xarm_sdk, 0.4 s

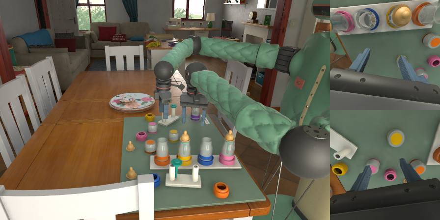R 767 -155 916, 0 1 -100, -7 100 1, 69. L 669 6 943, -1 0 -100, 90 -44 -1, 69. Base. Camera 959 870 1393, -17 -90 -40, -98 19 1
right.set_servo_cartesian([767.1, -154.7, 915.5, 179.5, 0.0, -176.2])
right.set_gripper_position(531)
left.set_servo_cartesian([668.7, 5.6, 942.6, -179.6, 0.0, 63.7])
left.set_gripper_position(531)
base.move(0.0, 0.0, 0.0)

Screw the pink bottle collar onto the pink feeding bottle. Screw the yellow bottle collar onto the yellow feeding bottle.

right.set_servo_cartesian([785.3, -246.4, 881.5, 179.7, 0.1, -176.3])
left.set_servo_cartesian([745.6, -52.2, 904.9, -180.0, 0.0, 63.7])
